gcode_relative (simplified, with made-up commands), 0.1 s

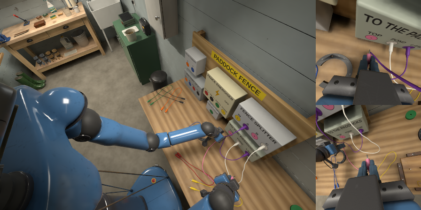R 502 -142 240, 53 14 -83, -1 -98 -18, 11. L 668 69 77, 50 -16 -85, -1 -98 18, 11. Base. Camera 277 -117 1024, 12 55 -83, 89 -42 -15

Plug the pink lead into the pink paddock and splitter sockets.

T1 G91 G1 X0.0 Y0.0 Z0.0 A0.0 B0.0 C0.0 S0.0
T2 G91 G1 X9.4 Y0.1 Z0.0 A0.0 B0.0 C0.0 S0.5
